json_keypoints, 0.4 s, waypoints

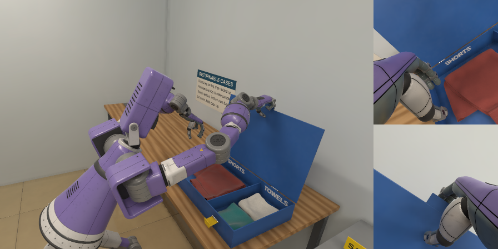R 808 -69 432, 68 0 -74, 74 0 68, 43, tips 15 18 124, 24 75 126, 6 76 125, -10 40 66. L 502 125 263, 0 0 -100, -100 0 0, 43, tips 14 -18 124, 24 -76 126, 7 -76 126, -10 -40 66. Base. Camera -137 -855 789, 47 80 -37, 87 -49 6
{"right": {"points": [726.5, -68.5, 520.4, 784.5, -68.9, 410.7, 831.0, -69.1, 453.5], "thumb": [15.0, 17.6, 124.1], "index": [23.6, 75.5, 125.6], "middle": [6.4, 76.2, 125.0], "ring": [-10.0, 40.3, 66.2]}, "left": {"points": [502.1, 125.9, 382.8, 470.5, 125.4, 262.8, 533.9, 125.2, 262.9], "thumb": [14.5, -17.5, 124.4], "index": [23.8, -76.2, 125.8], "middle": [6.6, -75.7, 125.8], "ring": [-10.0, -40.2, 65.9]}, "base": [0.0, 0.0, 0.000]}

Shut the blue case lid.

{"right": {"points": [725.8, -68.6, 520.5, 784.1, -69.1, 411.1, 830.0, -69.2, 453.5], "thumb": [15.1, 17.3, 124.0], "index": [23.4, 73.5, 125.5], "middle": [6.5, 76.1, 125.0], "ring": [-10.0, 40.3, 66.3]}, "left": {"points": [501.5, 125.8, 383.2, 470.0, 125.4, 263.1, 533.2, 125.2, 263.2], "thumb": [14.7, -18.1, 124.4], "index": [23.7, -76.4, 125.9], "middle": [6.6, -75.8, 125.7], "ring": [-10.0, -40.2, 65.8]}, "base": [-23.7, -2.1, 0.000]}
